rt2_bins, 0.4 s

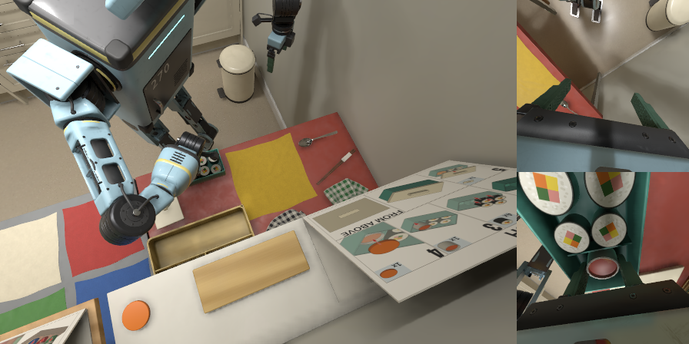R 227 -219 31, -18 -19 -97, 74 -68 -1, 51. L 358 267 232, 0 -1 -100, 1 100 -1, 110. Base. Camera 578 -406 964, -11 31 -94, 90 44 4

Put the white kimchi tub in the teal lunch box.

0 128 128 128 128 128 128 102 128 128 128 128 128 128 0 128 128 128
